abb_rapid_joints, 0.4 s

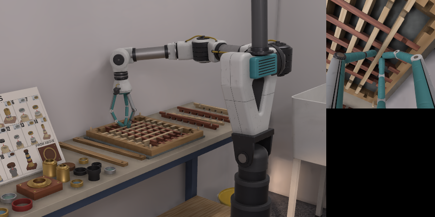R joints 93 15 -96 55 -86 88 -140, 656 -26 38, -6 -3 -100, 100 -1 -6, 12, tips 0 -18 199, 8 7 197, -6 7 197. Torso joints 307. Base. Camera -865 1458 689, 64 -72 -26, -75 -66 0
MoveAbsJ [93.1,14.8,-96.3,55.0,-86.3,88.0,-139.6], vmax, fine, tool0;
g_MoveTo 11.7;
Set_thumb [0.0,-17.8,199.0];
Set_index [7.5,6.8,196.7];
Set_middle [-5.7,6.7,196.8];
Set_torso [307.0];
Set_base [0.0,0.0,0.0];

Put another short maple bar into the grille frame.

MoveAbsJ [94.3,15.9,-95.7,56.9,-86.1,88.3,-138.8], vmax, fine, tool0;
g_MoveTo 14.8;
Set_thumb [0.0,-17.0,199.0];
Set_index [9.8,7.1,197.4];
Set_middle [-10.4,7.7,198.8];
Set_base [0.0,-0.1,0.0];
